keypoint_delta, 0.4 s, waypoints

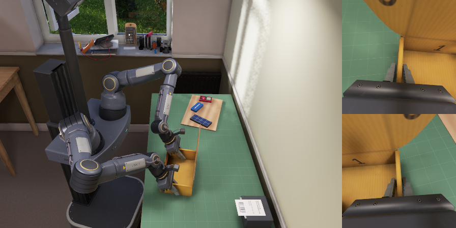R 54 1052 749, 56 83 -9, -15 0 -99, 20. L 89 1052 968, 57 82 -9, -16 0 -99, 20. Base. Camera 1078, 1 62 78, 100 -2 0

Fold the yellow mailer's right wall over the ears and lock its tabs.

R489487501502498500502498500 L485489504504497499504496499 B500500500
